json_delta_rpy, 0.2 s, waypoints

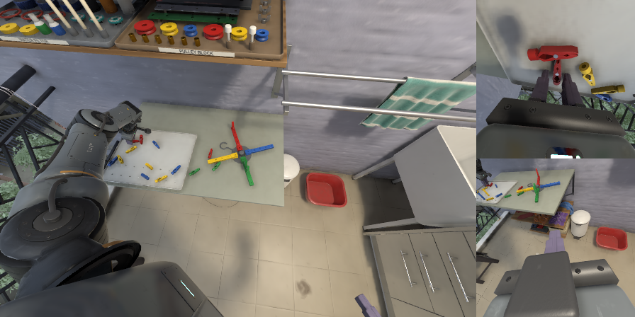R 310 -327 229, 49 76 -43, 84 -55 0, 0. L 213 859 23, -27 38 -88, -81 -59 0, 28. Base. Camera 209 40 807, 35 29 -89, 63 -77 0

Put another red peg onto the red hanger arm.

{"right": {"position": {"x": -0.3, "y": -0.3, "z": 0.3}}, "left": {"position": {"x": 0.0, "y": -0.7, "z": 0.3}, "grip": 0.00}, "base": {"forward": 0.1, "left": -0.2, "turn_left": 0.0}}
